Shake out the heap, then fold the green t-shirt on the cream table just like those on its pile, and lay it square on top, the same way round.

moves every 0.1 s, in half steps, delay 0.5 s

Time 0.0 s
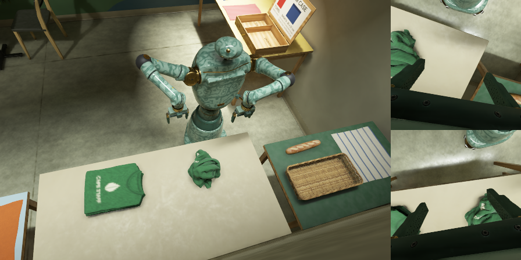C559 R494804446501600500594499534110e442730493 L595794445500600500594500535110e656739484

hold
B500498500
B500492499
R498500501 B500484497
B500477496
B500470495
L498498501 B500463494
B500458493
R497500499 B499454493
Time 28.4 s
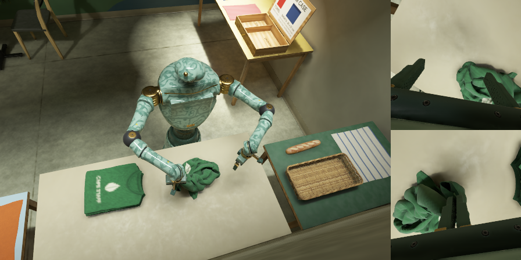C559 R495826346500600500400500491005e436763386 L594818380500600500429500429110e628766444

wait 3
R498492501 L499492503
R499480503e500486504 L499482503e498480504
R499468503e501472506 L499468503e493464504
R499458503499500498500e503460510 L498458501e491454505
R499454503e503456510 L499452503e491452505
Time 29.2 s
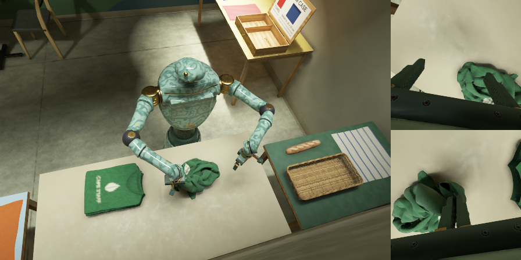C559 R494826345500600500400500491005e435762386 L594818380500600500429500429110e628766443

R500444500e505448509 L500444500e491444505
R498448501e505454509 L500450500e493450504
R498454501e504460507 L499456503e493456504
R500456500e507460508 L498456501e494456506
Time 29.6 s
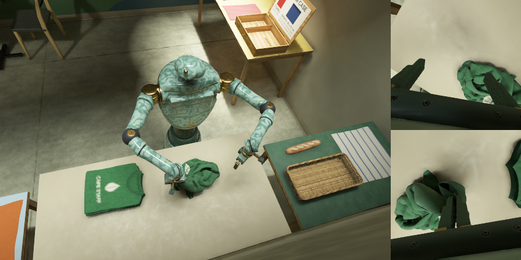C559 R494821346500600500400500491005e435759387 L594813380500600500429500429110e627762444

R501456502e507456508 L500456500e493452504
R499460503e506458506 L501460502e493456504
R498458501e506458506 L501458502e493456504
R500452500e506454506 L498452501e493452504
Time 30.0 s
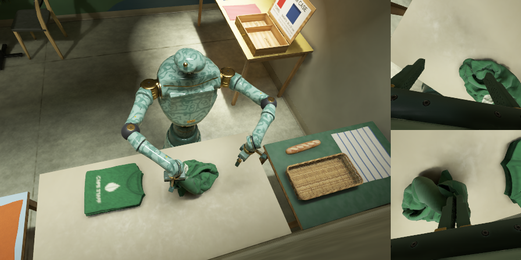C559 R494810346501600500400501491005e435749389 L594803380500600500429500429110e625751445

R500456500e506456506 L498456501e492452502
R499456503e506456506 L500456500e495452503
R499456503e506456506 L500456500e495454503
R500452500e506454506 L500454500e495452503
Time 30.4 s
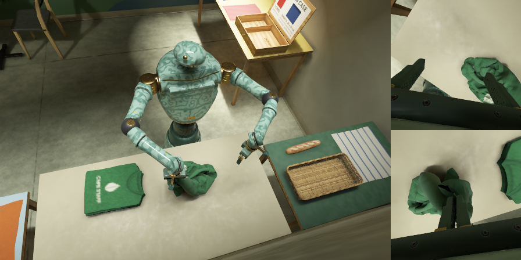C559 R494802346501600500400501491005e437740390 L594794380500600500429500429110e624742446

R500452500e506454506 L499452503e495450503
R500452500e505454504 L499454503e495450503
R499452503e505452504 L500454500e495450503
R499456503e505454504 L500458500e496454500
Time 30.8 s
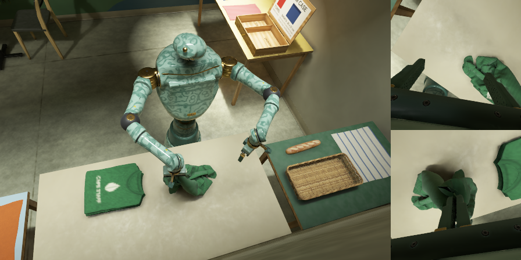C559 R494792346501600500400501491005e438731391 L594784380500600500429500429110e622732446

R500464500e507460503 L500464500e497458502
R500476500e505472501 L501476502e498468501
R500486500 L499488503e500480500
Le500494500
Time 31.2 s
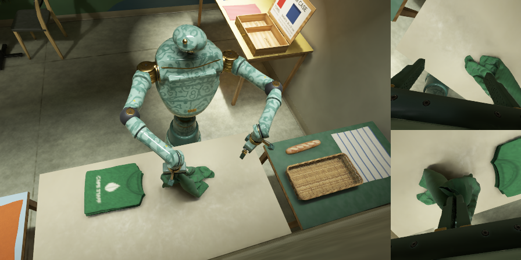C559 R494782345501600500400501491005e439721392 L594775380500600500429500429110e621721447

L500496500
hold
R499496503
hold
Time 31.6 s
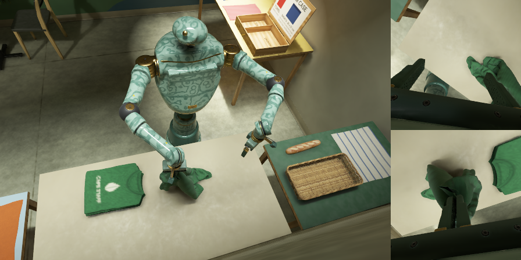C559 R494776345501600500400501491005e440713393 L594768380500600500429500429110e620712447

hold
hold
hold
hold
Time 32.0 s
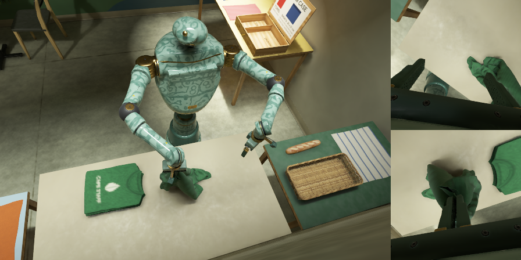C559 R494776345501600500400501491005e440713393 L594768379500600500429500429110e620712447

hold
hold
hold
hold
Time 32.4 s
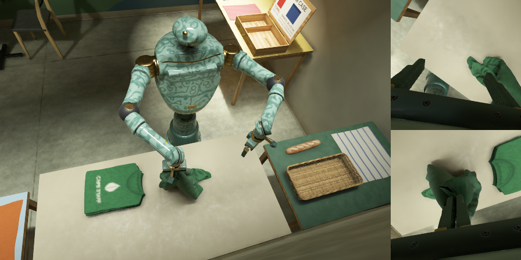C559 R494776345501600500400501491005e439713393 L594768380500600500429500429110e620712447

hold
hold
hold
hold
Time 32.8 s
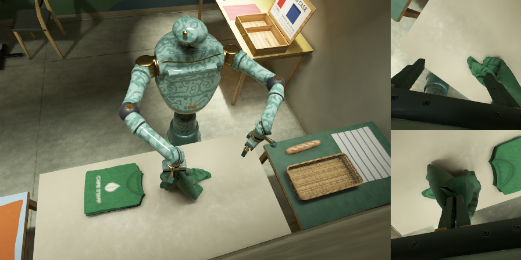C559 R494776345501600500400501491005e439713393 L594768380500600500429500429110e620712447

hold
hold
hold
hold
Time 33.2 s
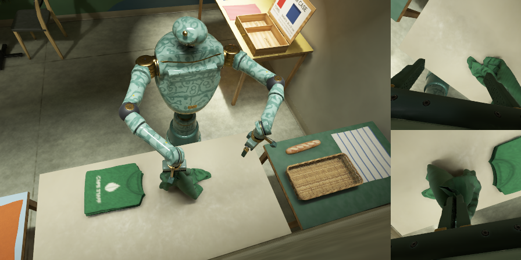C559 R494776345501600500400501491005e439713393 L594768380500600500429500429110e620712447

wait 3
R501494502 L501500502497502499500
R505486504497498499500 L505500504495506499500
R511474507492494498500 L509498507492514498500
R515462510486492497500 L512498509488520496500
R519452512484492496500 L516498511485524495500
R519446512484490496500 L517498513483526494500
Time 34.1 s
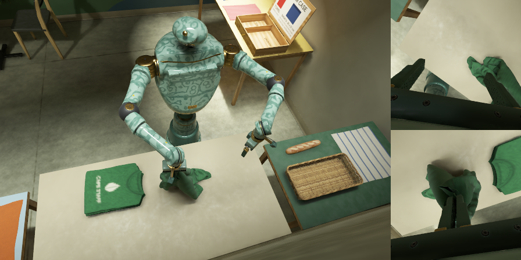C559 R494776345501600500400501491005e439713393 L594768380500600500429500429110e620712447

R522442513484490496500 L519498512481528495500
R522440513483490494500 L517498513481530495500
R522438513483490494500 L517498513481530495500
R519438512484488496500 L514496512480528493500
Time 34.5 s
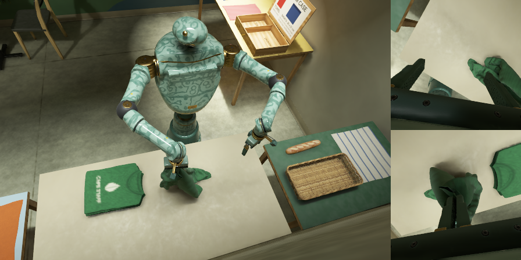C559 R496771346502600494401501487005e437710394 L596768380501600494423497436110e623712450

R519434512484488496500 L513496513481528492500
R521432511481490495500 L513498513483528494500
R521432511481490495500 L513498513481528495500
R521432511483490494500 L513498513481528495500
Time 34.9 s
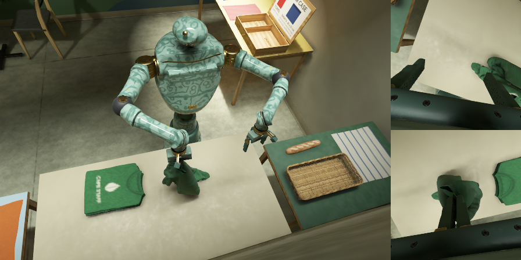C559 R501758349507598480402503479005e434704395 L600768383503598479410493456110e630713458

R521428511483488494500 L511496514481528495500
R521426511483488494500 L508496514483528494500
R519428512482490497500 L507496515483528494500
R518426510482490497500 L507498515481528495500
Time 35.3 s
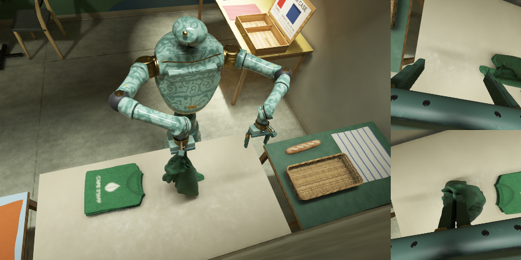C559 R505745351512594468404502472005e432698397 L603768385501594465403493477110e636715467

R521424511483490494500 L505496513479528496500
R521422511481490492500 L504496514478526499500
R518420510481494492500 L501496513477524504500
R517418509481496492500 L499496514476520510500
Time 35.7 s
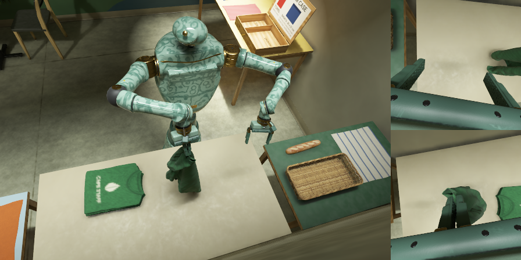C559 R509730354519588457407502464005e430692399 L605767388497588453400495498110e640717477

R517416509483498491500 L499494514473520514500
R518416510482498490500 L500494516474520515500
R518412510482496490500 L499494517474518515500
R517410509480496491500 L497492518474518515500
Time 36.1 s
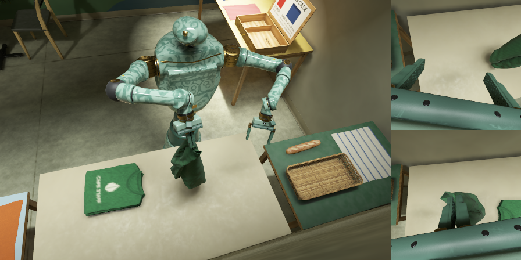C559 R513714356525581447410500457005e430686402 L606766391488580441402499518110e643719487

R517408509480498491500 L497492518473520514500
R517406509482498490500 L499492517473520514500
R517404509482496490500 L499494517473518514500
R514404508480496491500 L498494520476518514500
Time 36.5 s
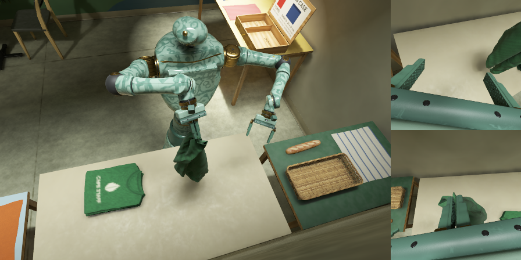C559 R517697358531572438410501456005e431679405 L606766394472566431406495533110e644721499

R514402508480498491500 L496494521476518514500
R515400510480498491500 L493492520473520514500
R515396510482498490500 L493490520472520515500
R514398508482498490500 L492490521472518515500
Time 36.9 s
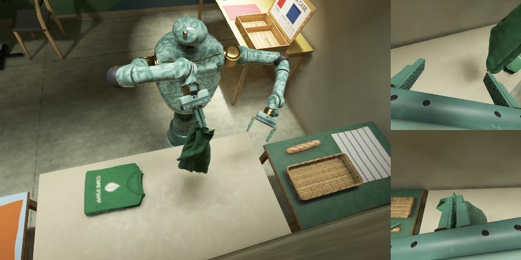C559 R520680359536562431411501454005e434673408 L605764397457551425411493546110e644722507

R513406506483496491500 L492490519475516513500
R510418505484498493500 L494492517478516511500
R505442504490498495500 L496494512484512508500
R503464505492498495500 L496496509490506506500
